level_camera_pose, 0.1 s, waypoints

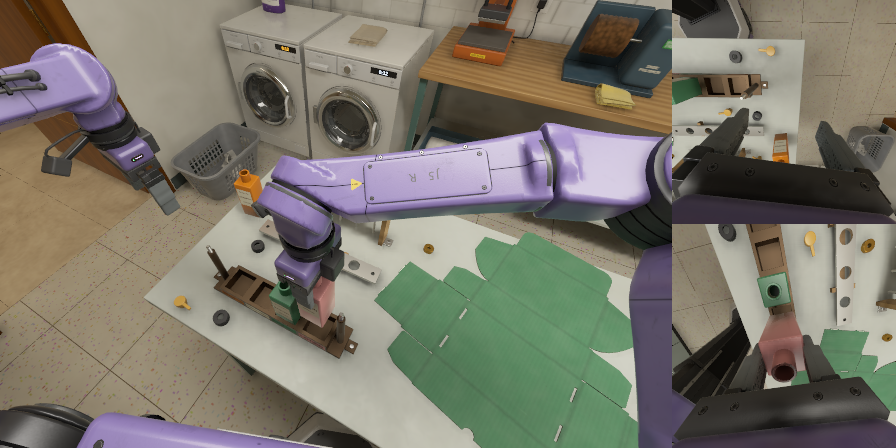R -34 436 221, 1 100 0, 49 -1 87, 50. L -341 393 388, 0 100 0, -79 0 61, 94. Base. Camera 649, 0 78 62, 100 0 0
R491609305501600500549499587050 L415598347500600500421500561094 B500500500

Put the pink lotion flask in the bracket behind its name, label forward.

R491619305501600500552500586039
